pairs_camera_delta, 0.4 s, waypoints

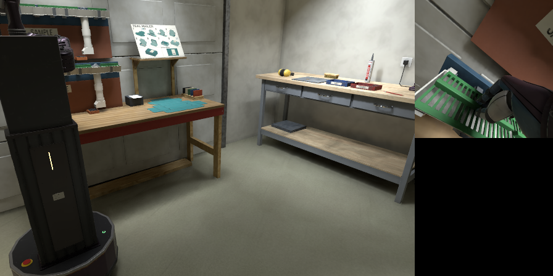R -1137 -468 1757, -5 92 40, -49 -37 79, 3, tips 11 28 105, 20 42 106, 4 45 105, -8 36 47, -18 35 42. Base. Camera 1301, 1 -93 -36

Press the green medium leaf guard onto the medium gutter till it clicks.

position x=+0 y=+4 z=+1 grip=-3 thumb thumb_x=+4 thumb_y=+20 thumb_z=-7 index index_x=-2 index_y=-7 index_z=-4 middle middle_x=+0 middle_y=-6 middle_z=-3 ring ring_x=+0 ring_y=-1 ring_z=+1 little little_x=+0 little_y=+0 little_z=+0 | base forward=+0 left=+0 turn_left=+0.0
